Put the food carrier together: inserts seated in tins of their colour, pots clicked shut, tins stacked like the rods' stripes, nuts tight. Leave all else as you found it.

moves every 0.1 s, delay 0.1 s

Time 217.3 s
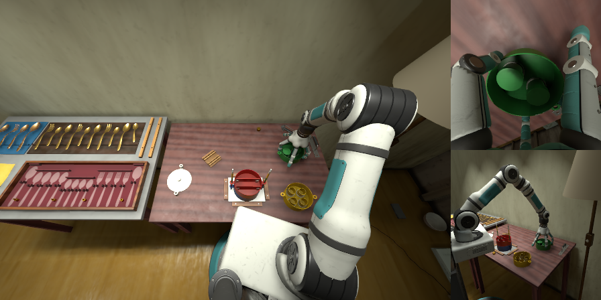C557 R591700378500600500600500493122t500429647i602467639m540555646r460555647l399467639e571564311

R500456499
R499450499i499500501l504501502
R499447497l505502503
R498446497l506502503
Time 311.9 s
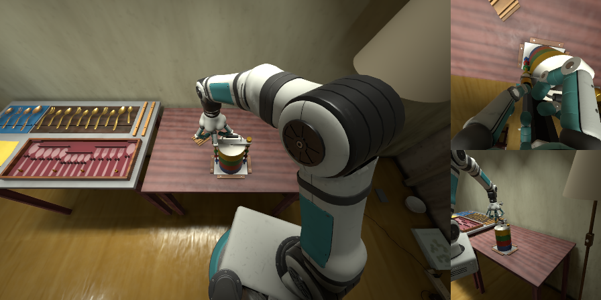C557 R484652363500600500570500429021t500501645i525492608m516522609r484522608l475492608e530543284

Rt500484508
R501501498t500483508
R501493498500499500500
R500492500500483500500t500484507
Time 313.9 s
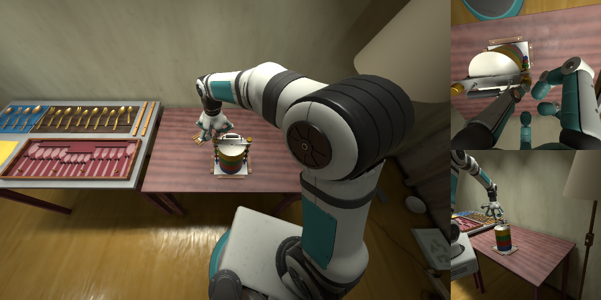C557 R485650362500600500435500576020t500500647i525492608m516522609r484522608l475492608e531542282

R500500498500448500500
R501499499500449500500
R501499499500449500500
R501499499500448500500
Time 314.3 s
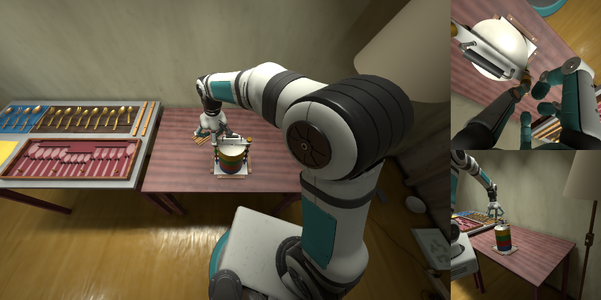C557 R485650362500600500400500507020t500500647i525492608m516522609r484522608l475492608e531543283

R501499499501448500500
R501499499501449500500
R500499498500449500500
R500499498500448500500
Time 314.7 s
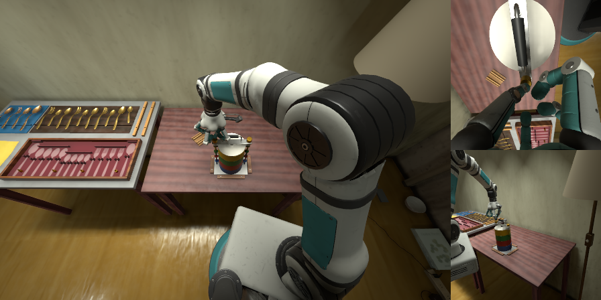C557 R485650362500600500425500433020t500500647i525492608m516522609r484522608l475492608e531542282

R501500499500455500500
R501502499500466500500
R501505499500483500500
R501508500500501500500
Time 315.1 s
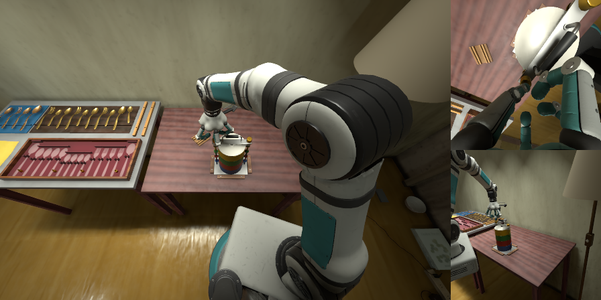C557 R485652362500600500467500405020t500500647i525492608m516522609r484522608l475492608e530543283

R501508500500520500500
R501507498500538500500
R501507497500548500500
R500507497500551500500t500495502
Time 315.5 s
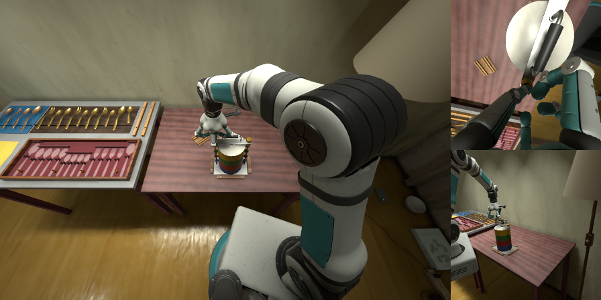C557 R485652363500600501427500432023t500504645i525492608m516522609r484522608l475492608e530543284

R500507497499552500500t500494503
R499506497499552500500
R499506497500551500500
R500507498500551500500
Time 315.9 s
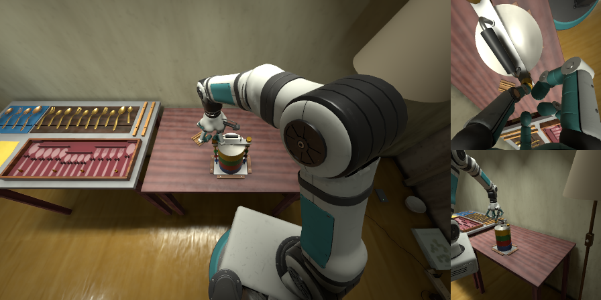C557 R485652363500600501400500502022t500502645i525492608m516522609r484522608l475492608e530543284

R500507498500551501500t500494503
R500507498500551501500t500494504
R500507499499551500500
R499507499499551500500
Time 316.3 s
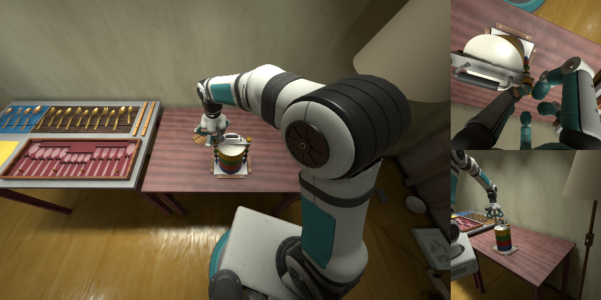C557 R485652363500600501430500571022t500502645i525492608m516522609r484522608l475492608e530543284

R499507499500551500500t500492504
R500508499500552500500t500492504
R500508499500552501500
R500507499499551501500t500491505
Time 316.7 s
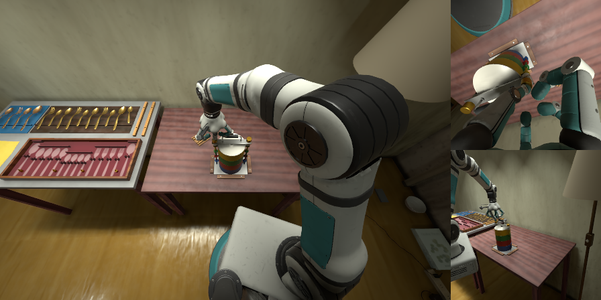C557 R485652362500600501500499600022t500502645i525492608m516522609r484522608l475492608e530543284

R500507499499551500500
R500507500500551500500t500490505
R501507500500551500500t500489505
R501507500499551501500t500488506
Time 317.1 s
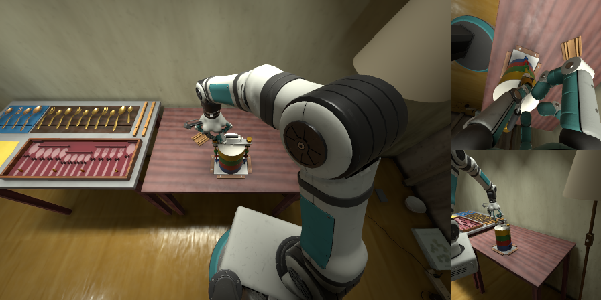C557 R484652363500600501569499572022t500502645i525492608m516522609r484522608l475492608e530543284

R501507500499551501500
R501507500500551500500
R501507499500551500500t500487506
R502508499500551500500
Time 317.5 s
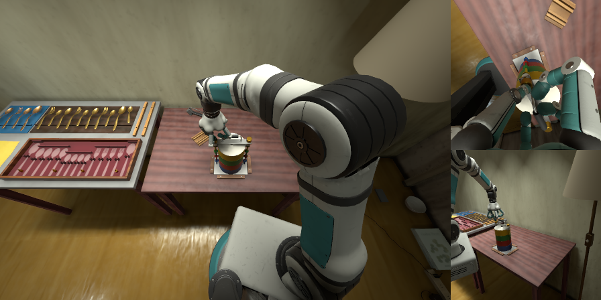C557 R484652363500600501600500504022t500503645i525492608m516522609r484522608l475492608e530543284

R502507499499552500500t500486507
R502507499499548500500t500486507
R502507499500541500500t500486507
R502508498500529500500t500485507
